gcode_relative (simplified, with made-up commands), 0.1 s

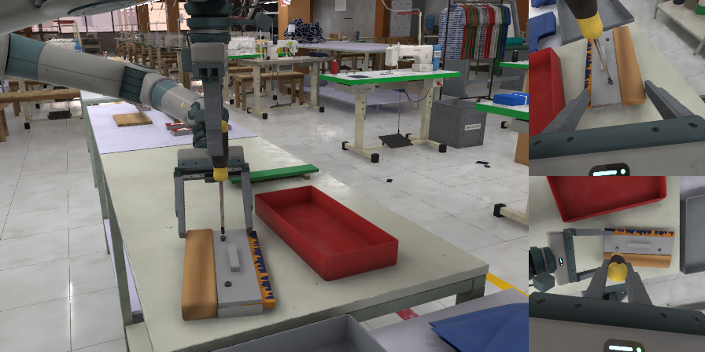R 553 -233 198, 0 0 -100, -30 -95 0, 31. L 551 -202 36, -15 -75 -64, -98 20 -1, 111. Base. Camera 384 -969 389, 31 90 -31, 94 -33 -2

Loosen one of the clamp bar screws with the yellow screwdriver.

T1 G91 G1 X0.1 Y1.0 Z-0.4 A0.1 B0.0 C-11.7 S0.0
T2 G91 G1 X0.0 Y0.0 Z0.0 A0.0 B0.0 C0.0 S106.7
